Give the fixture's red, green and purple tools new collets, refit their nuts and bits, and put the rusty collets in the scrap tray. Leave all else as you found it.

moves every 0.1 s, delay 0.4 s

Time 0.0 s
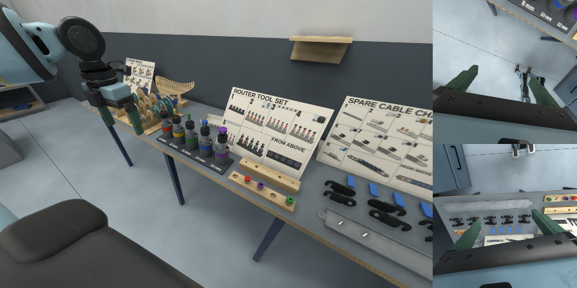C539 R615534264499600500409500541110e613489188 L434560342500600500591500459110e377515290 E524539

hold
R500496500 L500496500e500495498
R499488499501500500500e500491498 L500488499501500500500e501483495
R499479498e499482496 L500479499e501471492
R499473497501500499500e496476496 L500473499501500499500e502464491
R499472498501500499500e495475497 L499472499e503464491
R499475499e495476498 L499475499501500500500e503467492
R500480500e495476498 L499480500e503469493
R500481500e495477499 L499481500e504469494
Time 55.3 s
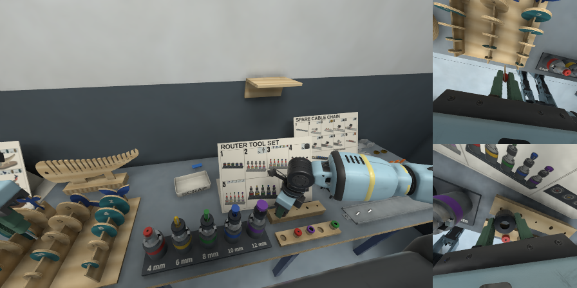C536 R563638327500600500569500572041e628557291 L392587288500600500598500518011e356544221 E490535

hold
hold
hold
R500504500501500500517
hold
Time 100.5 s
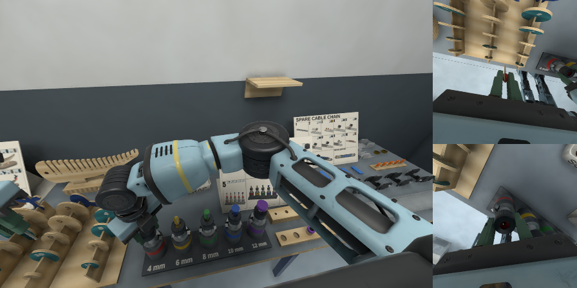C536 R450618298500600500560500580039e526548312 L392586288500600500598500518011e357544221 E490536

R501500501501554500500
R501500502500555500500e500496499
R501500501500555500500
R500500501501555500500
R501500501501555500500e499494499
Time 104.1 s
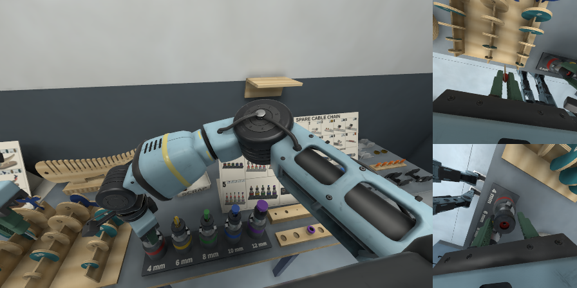C536 R450619298500600500417500555053e523536310 L392586288500600500598500518011e356544221 E490536

R500500500500446500500e501505501
R500500500500445500500
R500500500500445500500
R500501500500446499500e500504501
R500500500501446499500
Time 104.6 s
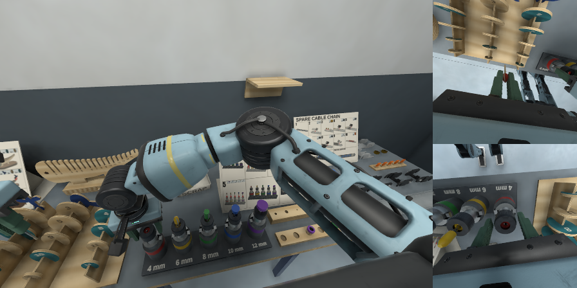C536 R450619298500600500410500456053e524541311 L392586288500600500598500518011e357544221 E490536

R500500499501446500500
R500500500500446500500e501504501
R500500500500445499500
R500500500500445499500e500503500
R500501500500446500500
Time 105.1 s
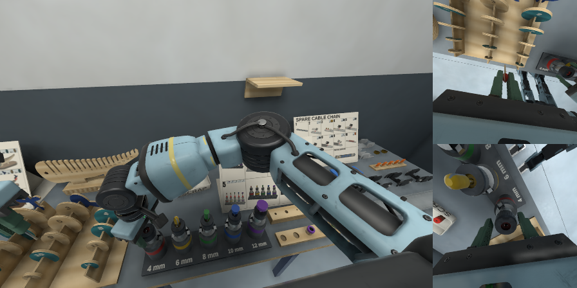C536 R450619298500600500493500400053e524543311 L392587288500600500598500518011e356544221 E490536

R500500500500446500500e501502501
R500500500500446500500
R500500500500446500500
R500500500500445499500e500502500
R500500500501445499500
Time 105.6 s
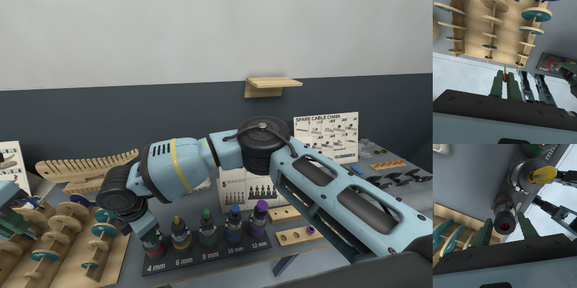C536 R450619298500600500583500444053e525546312 L392586288500600500598500518011e357544221 E490536

R500500500500446500500
R500500500500446500500e501501500
R500500501500446500500
R500500500500446500500
R500501500500446500500e500501500
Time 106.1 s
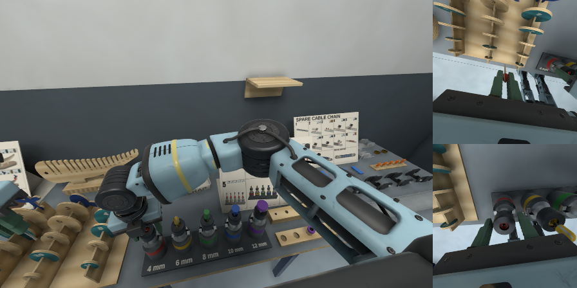C536 R450619298500600501590500544053e525547312 L392586288500600500598500518011e356544221 E490536

R500500500500462499500
R500500500500485500500
R500500499500497500500
R500500500500500500460
R500500500500500500460
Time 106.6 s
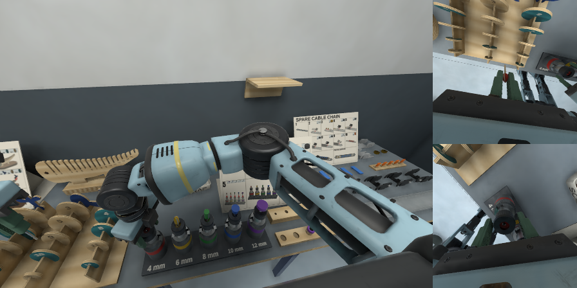C536 R450619298499600500508500600053e526549313 L392587288500600500598500518011e356544221 E490536

R500500500500500500460
R500500500500500500490
R500500500500501500490
R500500500500517500490
R500500500500538500500
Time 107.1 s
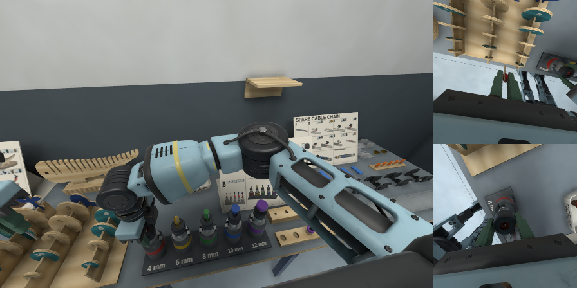C536 R450619298500600500494500600042e525549313 L392587288500600500598500518011e356544222 E490536

R500500501500550500500e500497500
R500500501500553501500
R500500501500553501500
R500500501500553500500e500496500
R500500501500553500500
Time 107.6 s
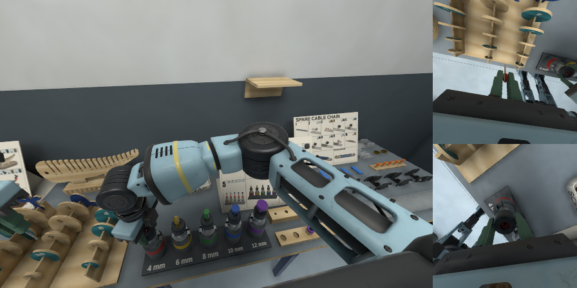C536 R450619298500600500522500598041e525549313 L392587288500600500598500518011e356544222 E490536

R500500501501553500500
R501500501501553500500e500496499
R501500501501553501500
R501500501501554500500
R500500501500554500500e499495499
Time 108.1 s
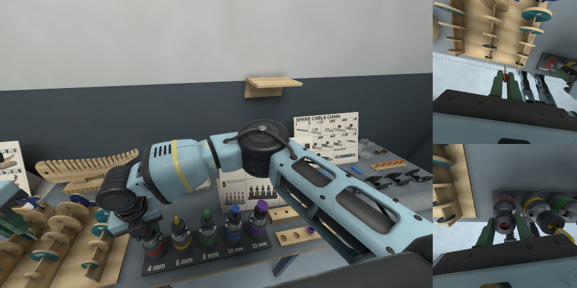C536 R450619298500600500594500533041e525547312 L392586288500600500598500518011e357544221 E490536

R500500501500553500500
R500500501501553501500
R500500501501553501500e500494500
R500500501500553501500
R500500501500553500500
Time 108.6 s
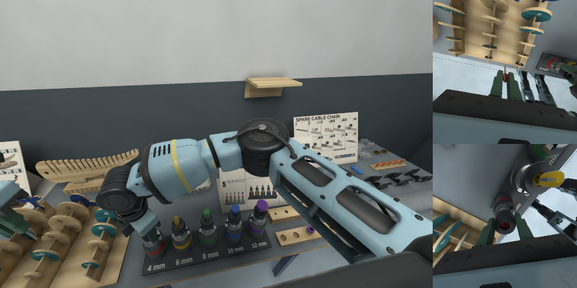C536 R450619298500600500577500436041e525546312 L392587288500600500598500518011e357544222 E490536

R500500501501553500500e498493498
R500500501501553500500
R501500501501553500500
R501499501501553500500e499492498
R500499501501553500500
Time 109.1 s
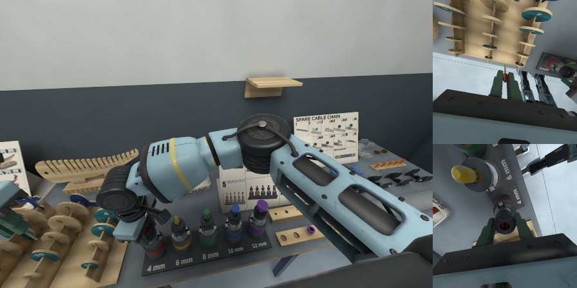C536 R450619298500600500487500401041e525544312 L392586288500600500598500518011e357544221 E490536

R500499500501553500500
R500499500500553500500e498491498
R500499500500553501500
R500499500501553500500
R500499500500538500500
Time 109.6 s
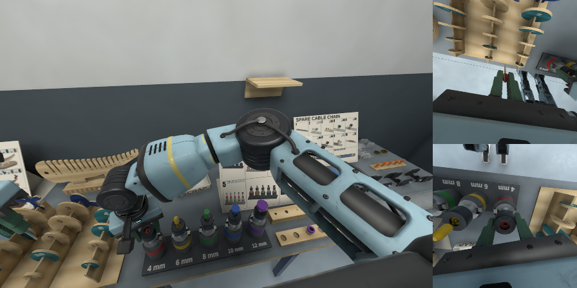C536 R450619298500600500409500459041e524541311 L392586288500600500598500518011e357544221 E490536

R500499500500516501500
R499499500500505501500
hold
R499499500500503500518
hold
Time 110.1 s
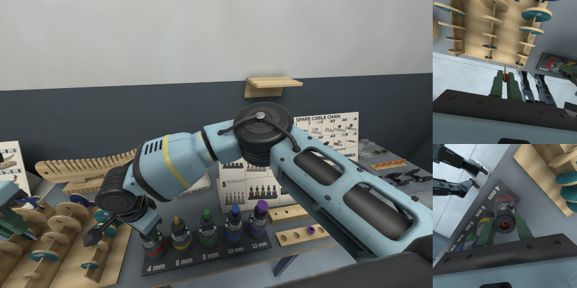C536 R450619298500600500411500546040e523538310 L392586288500600500598500518011e357544221 E490536

R500500500
hold
hold
R500497500500498500500
R500491499500496500500
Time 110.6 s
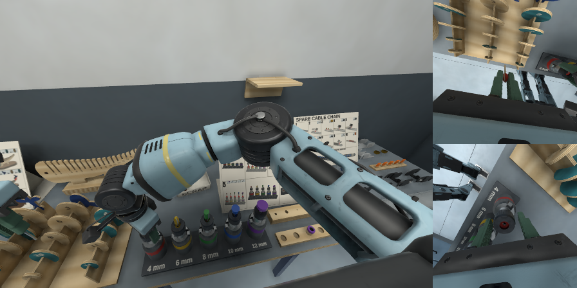C536 R450619298500600500413500550058e523537310 L392586288500600500598500518011e356544221 E490536

R500486499500495500500e502489499
R500482500500494500500e503488498
R500478500500495500500e504488499 L509501501
R501475500 L521503504
R510474501 L534506507
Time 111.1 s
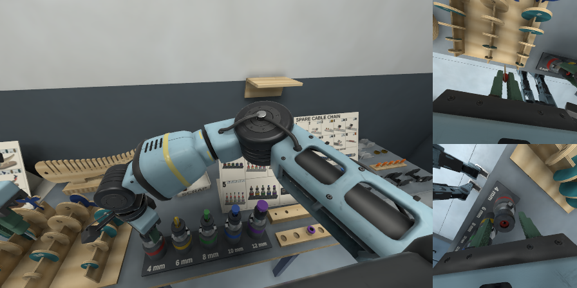C536 R450617298500600500412500548058e523537310 L392586288500600500598500518011e357544221 E490536

R523470504 L546505509
R537478506 L552506509e511486541
R546491508 L554507510e514485544
R550498508 L553507510e518488546
R551499508 L553508509e522491547
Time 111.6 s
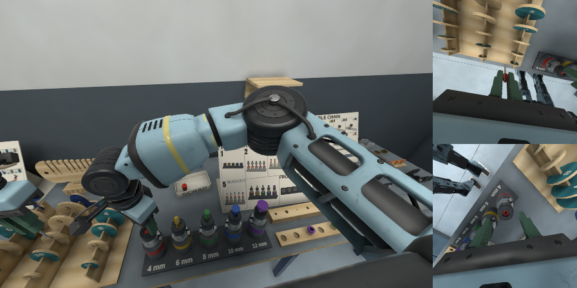C536 R452605298500600501409500542058e527529310 L401588289500600500598500518011e358542228 E490536

R551498509 L553507509e526491547
R551499509 L552507509e530492546
R551499508 L545506508
R551498508 L534504507
R551498508e553499492 L519503503
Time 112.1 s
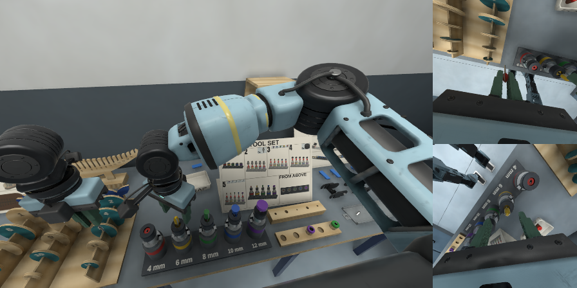C536 R476599303500600501409499542058e551522316 L430592295500600500598500518011e366536253 E490536

R551498508e553499488 L507501501501500500500
R550498508e553502485
R550499508499500500500e552507482
R551499509e552508478
R551499509e549510475
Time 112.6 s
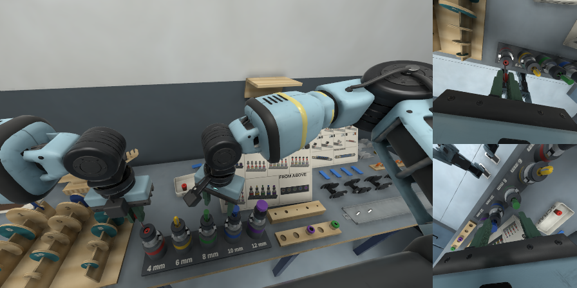C536 R505598308500600501409499542058e580521315 L451595299500600499598500518011e380533271 E490536

R551499508e547511471
R550498508
R542498507
R532499505
R518500504
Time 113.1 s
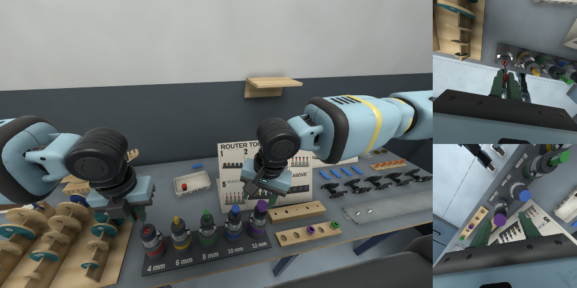C536 R533597313499600500409499542058e609525303 L451595298500600500598500518011e380533272 E490536

R506500502
hold
hold
R500500500 L500509500
L500517500
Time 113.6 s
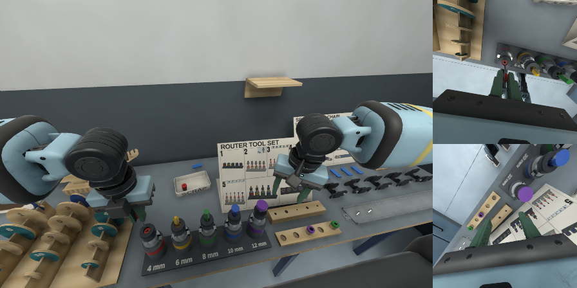C536 R553596317499600500409499542058e626532290 L451595299500600500598500518011e380533272 E490536

L500517500
L500512500
L500507500
hold
hold
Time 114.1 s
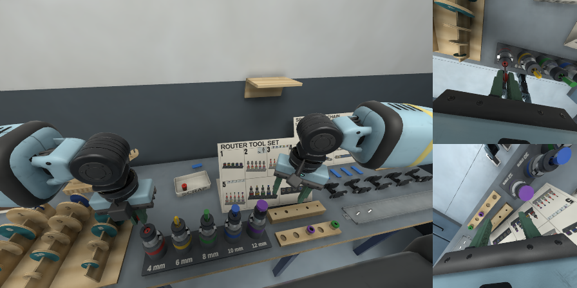C536 R554596317500600500409500542058e626532290 L451598299500600500598500518011e380535272 E490535

hold
L501505500
L501511500
L500514500
L500514500
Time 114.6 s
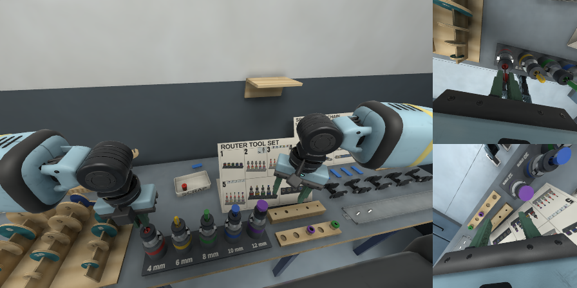C536 R554596317500600500409500542058e626531290 L451602299499600500598500518011e380537273 E490536

L501513500
L501511500500500499500
L501506500
hold
hold
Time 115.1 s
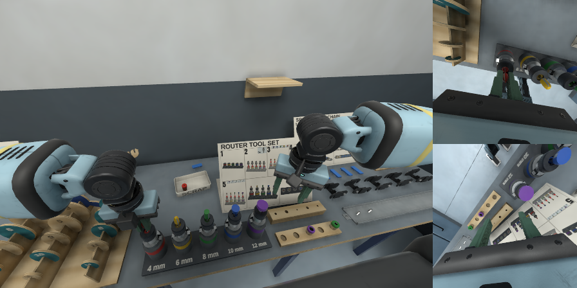C536 R554596317500600500409500542058e626532290 L451608299499600500598501518011e380540274 E490536

L501501500500500500520
hold
hold
hold
L499495500e500494499
L499488500e500490498
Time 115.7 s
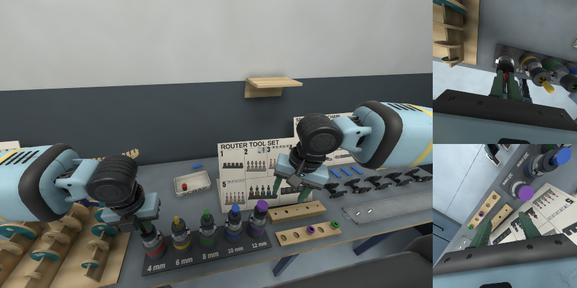C536 R554596317500600500409500542058e626532290 L451610299500600500598500518013e380542274 E490536

L500482500
L500478500
L508477501500500500505
L521477504
L533484506
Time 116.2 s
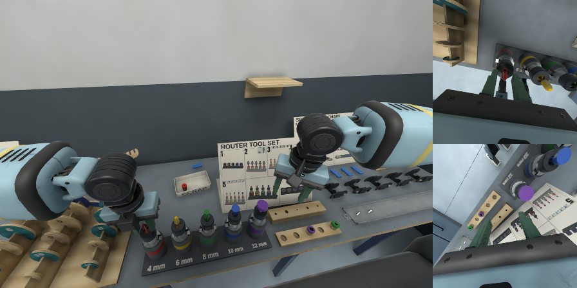C536 R554596317500600500409500542058e626531290 L451608299500600500598500518031e380540273 E490536

L542493508500500500497e536491527
L547500508e541493528
L548502508
L547503508
L546504508
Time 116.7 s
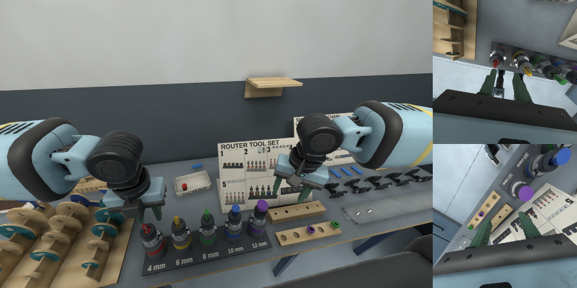C536 R554596317500600500409500542058e626531290 L459596300500600500598500518036e387533278 E490536

L540503507
L530502505
L518502503
L508501501
hold
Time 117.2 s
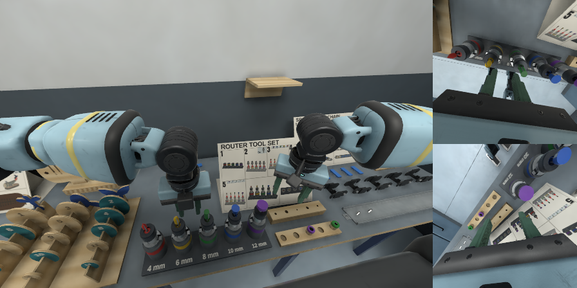C536 R554596317500600500409500542058e626531290 L485597305500600500598500518033e411532292 E490536

hold
hold
L499507501
L499514502e500504501
L499519502
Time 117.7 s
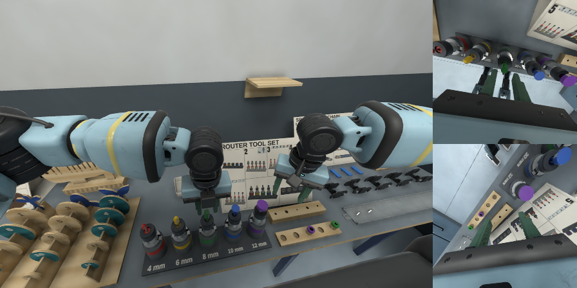C536 R554596317500600500409500542058e626531290 L495598306500600500598500518033e420533295 E490536

L500520501
L499520500
L500516500
L500509500
hold
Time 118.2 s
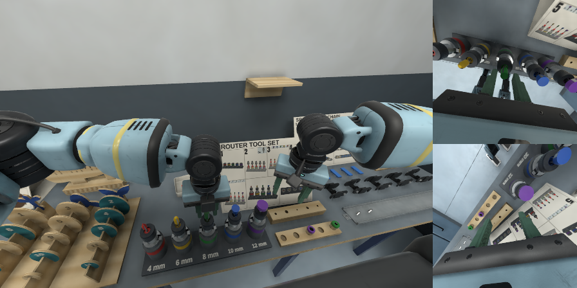C536 R554596317500600500409500542058e626532290 L494604307500600500598500518033e420535295 E490536

hold
L500500500501501500468
hold
L500500500500500500500
hold
L500498500
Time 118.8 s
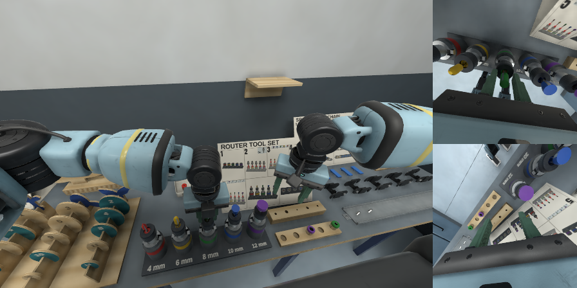C536 R554596317500600500409500542058e626531290 L494610307500600500598500518033e420539296 E490536

L500491500
L500482500
L500476499
L500474499
L500475500
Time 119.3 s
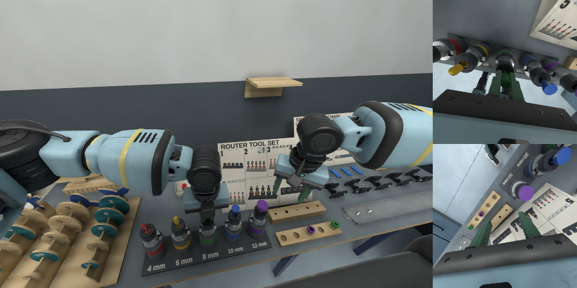C536 R554596317500600500409500542058e626531290 L494610307500600500598500518015e420539296 E490536

L500479500e500486497
L500488500
hold
hold
R490500498 L498490500
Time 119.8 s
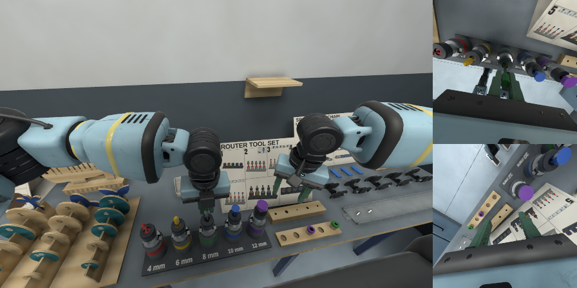C536 R554596317500600500409500542058e626531290 L494597307500600501598500518015e419533295 E490536

R477501496 L493479498
R464502494e472486524 L479476496
R456503493e462484529 L464479494
R451502493e456486530 L455487493
R450502492e453490528 L451497491
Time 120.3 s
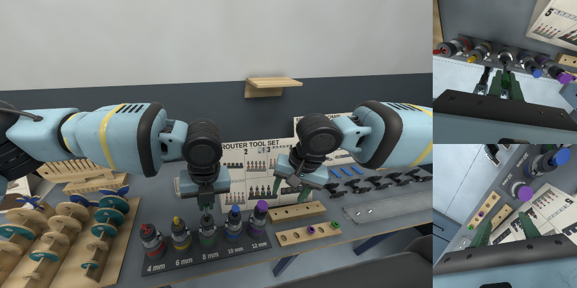C536 R552596316500600500409500542058e625531291 L494593307500600500598500518015e419530294 E490536

R451502492e452491524 L451500491
R452503492 L452502491
R451504491 L451503491
R451504492 L451502492
R454510493 L451503492
